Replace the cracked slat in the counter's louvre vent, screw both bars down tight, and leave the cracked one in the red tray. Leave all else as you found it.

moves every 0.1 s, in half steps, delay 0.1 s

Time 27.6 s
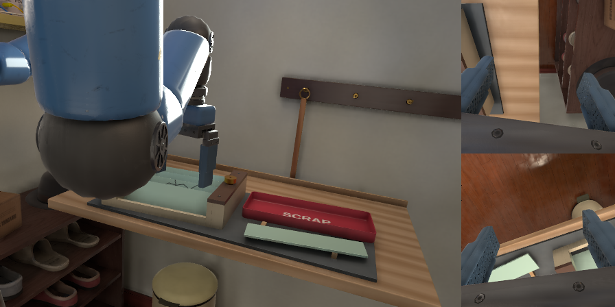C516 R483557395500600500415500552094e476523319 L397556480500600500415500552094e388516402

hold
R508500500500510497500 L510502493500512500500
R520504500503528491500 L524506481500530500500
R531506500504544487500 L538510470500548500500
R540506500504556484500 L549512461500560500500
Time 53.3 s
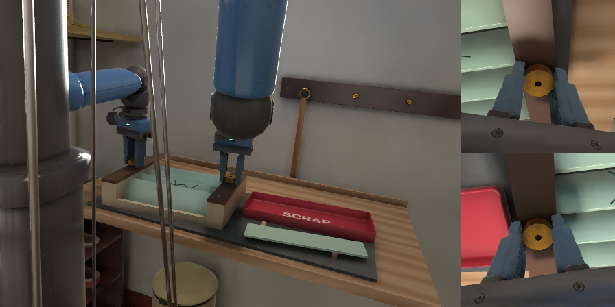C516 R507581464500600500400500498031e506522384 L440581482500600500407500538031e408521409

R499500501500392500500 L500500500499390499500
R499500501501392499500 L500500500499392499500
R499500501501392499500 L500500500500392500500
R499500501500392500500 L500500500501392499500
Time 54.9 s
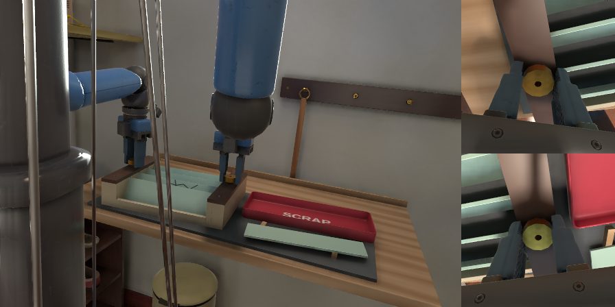C516 R507581464500600500596500473041e506522384 L440581482500600500578500438039e408521409

hold
R500498500500508500500 L500500500500508500500
R500500500500546500500 L500500500500546500500
R500500500500586500500 L500500500500586500500
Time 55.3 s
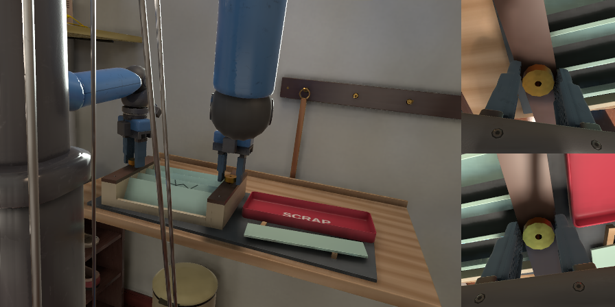C516 R507581464500600500596500471038e506522384 L440581482500600500577500436039e408521409

R500500500500604500500 L500500500500604500500
R500498500500608500500 L499500499500608500500
R500498500500608500500 L499498499501608499500
R500500500500608500500 L500498500500608500500
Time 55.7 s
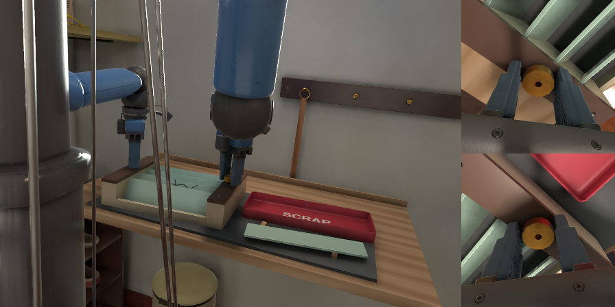C516 R507581464500600500543500410038e506522384 L440581482500600500505500400039e408521409

R500500500500608500500 L500500500500608500500
R500500500500608500500 L500500500500608500500
R500500500500608500500 L500500500500608500500
R500500500500608500500 L500500500500608500500
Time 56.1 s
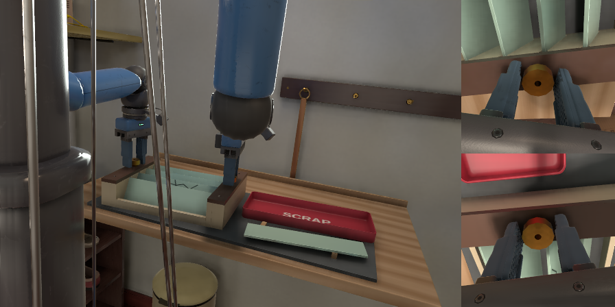C516 R507581464500600500463500407038e506522384 L440581482500600500430500429039e408521409

R500500500500608500500 L500500500500608500500
R499498499500608500500 L500500500500608500500
R499498499500608500500 L500498500500608500500
R500500500500608500500 L501498499500608500500
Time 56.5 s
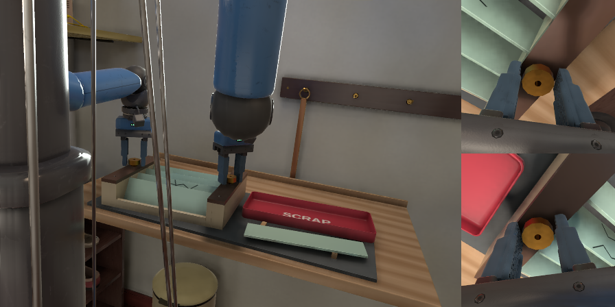C516 R507581464500600500407500464038e506522384 L440581482500600500400500503039e408521409

R500500500500608500500 L500500500500608500500
R500500500500608500500 L500500500501608501500
R500500500500608500500 L500500500503608500500
R500500500500608500500 L499500499500608500500
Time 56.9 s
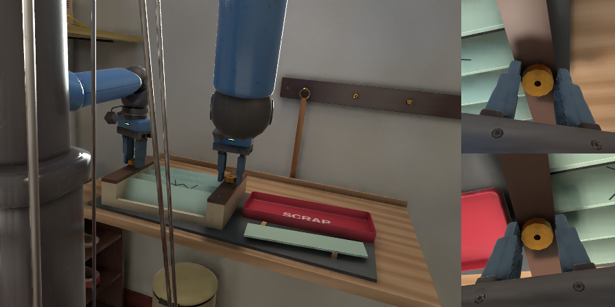C516 R507581464500600500410500544038e506522384 L440581482500600500434500575039e408521409

R500498500500608500500 L499500499500608500500
R500498500500608500500 L500498500500608500500
R500500500501608501500 L500498500500608500500
R500500500501608501500 L500500500500608500500
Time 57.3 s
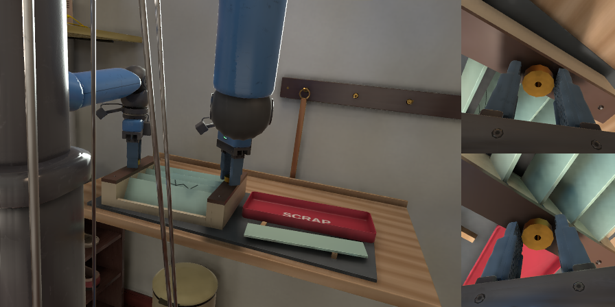C516 R507581464500600500461500592038e506522384 L440581482500600500500500600039e408521409

R500500500500608500500 L500500500500608500500
R500498500500608500500 L500500500501608501500
R499500499500606500500 L500500500501606501500
R500500497500608500500 L501500499500608500500
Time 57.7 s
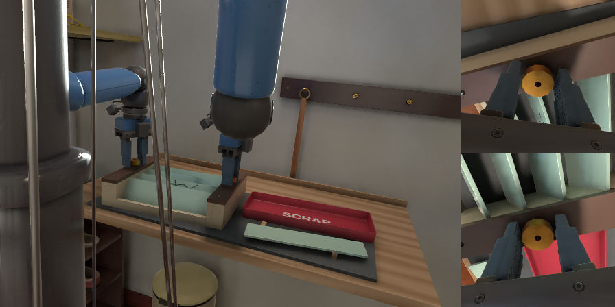C516 R507581464500600500550500586038e506522384 L440581482500600500580500560039e408521409

R501500499500608500500 L500498500500608500500
R500498500500600500500 L500498500500600500500
R500500500500562500500 L500500500500562500500
R500500500500522500500 L500500500500522500500
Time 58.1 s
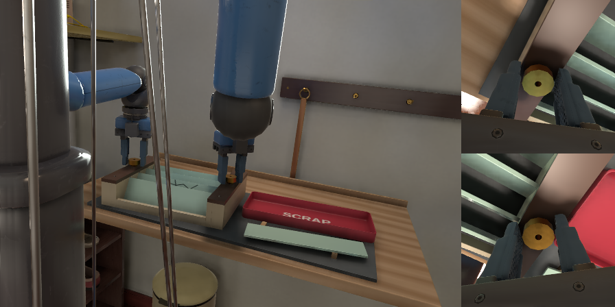C516 R507581464500600500596500529038e506522384 L440581482500600500599500489039e408521409

hold
R500498500500500500462 L500500500500500500461
hold
R500500500
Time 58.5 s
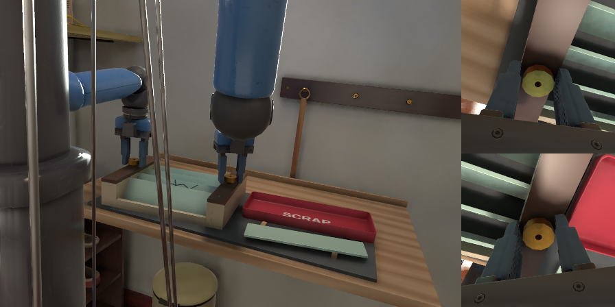C516 R507581464500600500597500524038e506522384 L440581482500600500599500485036e408521409

hold
hold
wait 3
R499500499500454500500 L499498499500454500500
R499500499500406500500 L499498499500406500500
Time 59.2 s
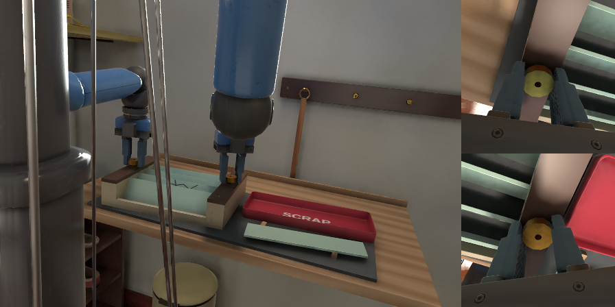C516 R507581464500600500597500525031e506522384 L440581482500600500599500485031e408521409

R499500499500390500500 L500498500500390500500
R499500499500392500500 L500498500500392500500
R500498500500392500500 L500498500500392500500
R500498500500390500500 L500498500500390500500
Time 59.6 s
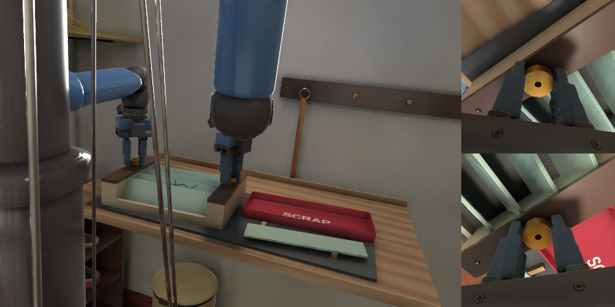C516 R507581464500600500544500590031e506522384 L440581482500600500576500565031e408521409

R500498500500390500500 L500496500500390500500
R500498500500390500500 L501498499500390500500
R500498500500392500500 L501498499500390500500
R500498500500390500500 L500498500500390500500
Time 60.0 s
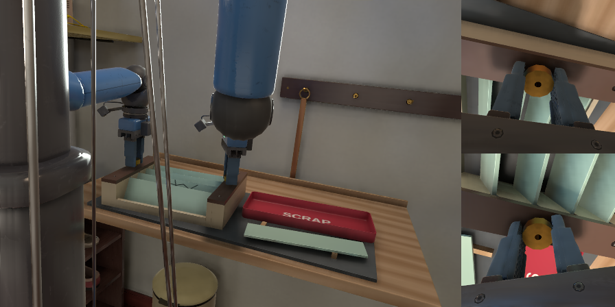C516 R507581464500600500463500593031e506522384 L440581482500600500502500600031e408521409

R500498500500390500500 L500498500501392499500
R500498500500390500500 L500498500501392499500
R500498500501392499500 L499498499499390499500
R500498500501392499500 L500498500499390499500
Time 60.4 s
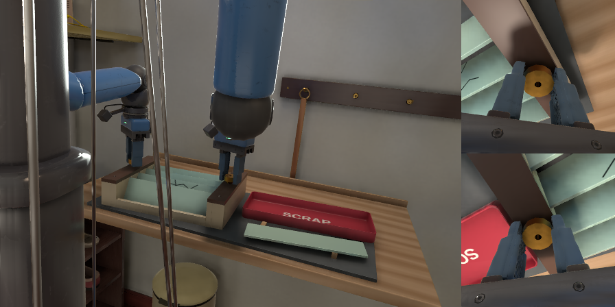C516 R507581464500600500406500535031e506522384 L440581482500600500427500569031e408521409

R500498500500390500500 L500498500500390500500
R500498500499390499500 L500498500500390500500
R500498500499390499500 L500498500500392500500
R499500499500390500500 L500498500500390500500
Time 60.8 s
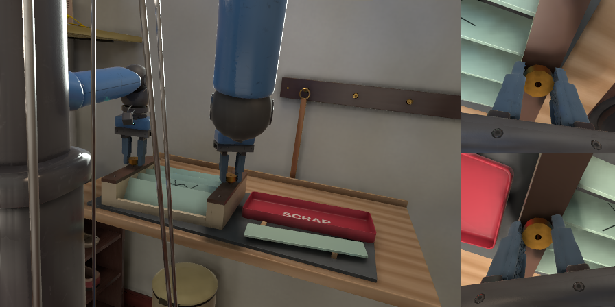C516 R507580464500600500407500464031e506522384 L440580482500600500400500503031e408521409

R500500500500392500500 L500498500500390500500
R500498500500398500500 L500498500500398500500
R500498500500436500500 L500498500500438500500
R500498500500478500500 L500500500500478500500
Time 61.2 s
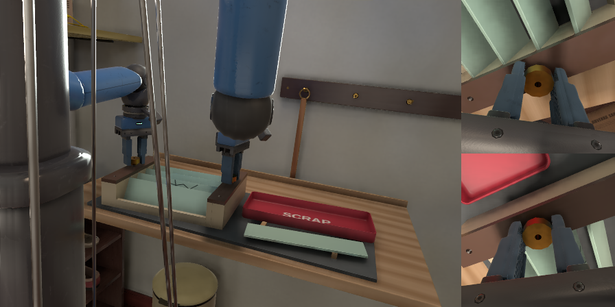C516 R507580464500600500462500408031e506522384 L440580482500600500429500429031e408521409

hold
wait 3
L499498499
hold
L499498499
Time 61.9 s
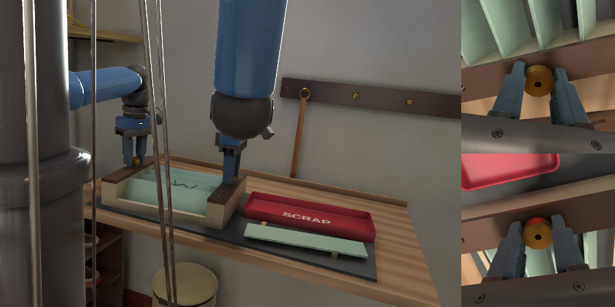C516 R507580464500600500471500404031e506522384 L440580482500600500436500423031e408521409

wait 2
R499494499500518500500 L499496499500512500500
R499488499500536500500 L499490499500526500500
R499484499500550500500 L500486500500536500500
R500484500500560500500 L500486500500544500500
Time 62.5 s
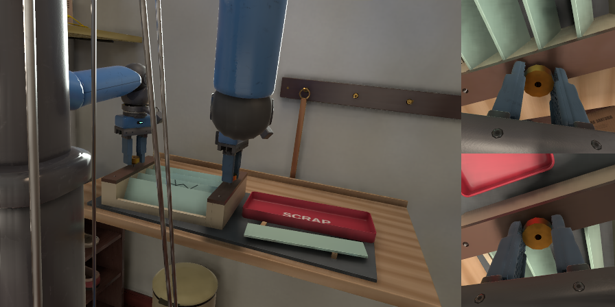C516 R507579464500600500454500411031e506522384 L440579482500600500427500432031e408521409

R501488504500564500500 L501488504500550500500
R503492511500566500500 L503492511500550500500
R504496516500566500500 L504496516500550500500
R504498516500564500500 L506498517500550500500
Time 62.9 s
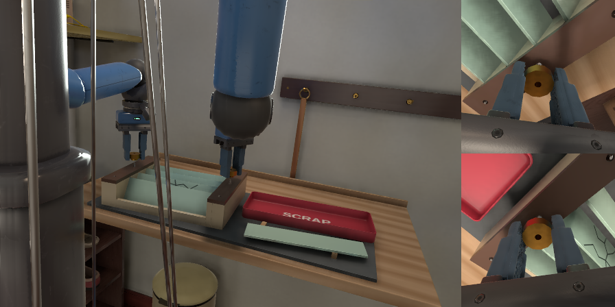C516 R508576465500600500417500444031e507522386 L440577484500600500407500463031e409521411

R504500516500564500500 L504500516500550500500
R504500516500566500500 L504500516500550500500
R504502516500566500500 L504504516500548500500
R503506514501562501500 L504508513500546500500
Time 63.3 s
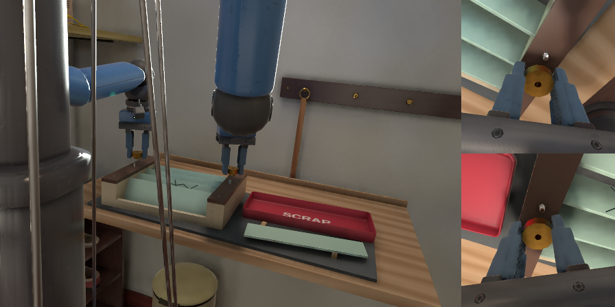C516 R509577469500600500400500490031e507521390 L441577487500600500400500501031e410520414

R502510510501552501500 L503510508501538499500
R503510506500538500500 L501508507501526499500
R501506501501520499500 L500506503500514500500
R500502500501506499500
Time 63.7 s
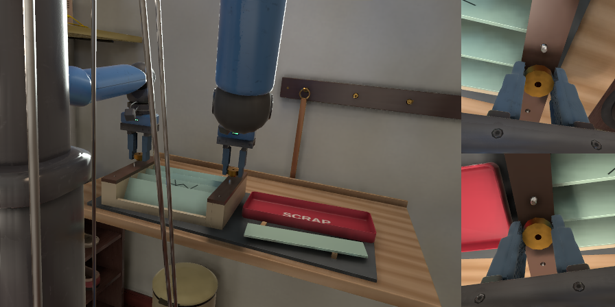C516 R509579471500600500403500525031e507521391 L442579489501600500403501526031e411519416

R500498500500502500500
R500498500
hold
hold
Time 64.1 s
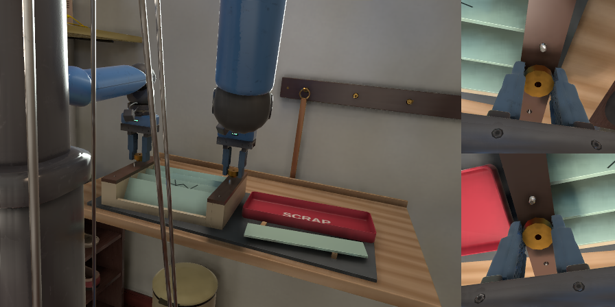C516 R509579471500600500404500526031e507521391 L442579489501600500404501527031e411519416

R500504500 L499504499
R500510500 L499510499
R500512500 L500510500
R501512499500500500520 L500510500500500500521
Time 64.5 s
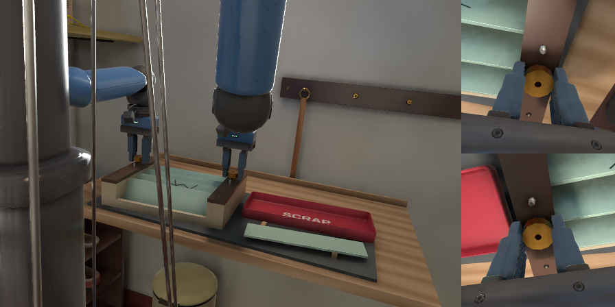C516 R509580471500600500404500526031e507521391 L441581489501600500404501527031e410519415

hold
hold
hold
hold
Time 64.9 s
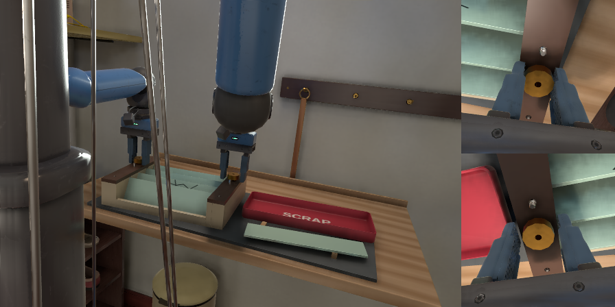C516 R509582471500600500404500526051e507521391 L442582489501600500404501527045e411519416

hold
hold
hold
R500510500 L500508500
R500516500500500500460 L500514500500500500460
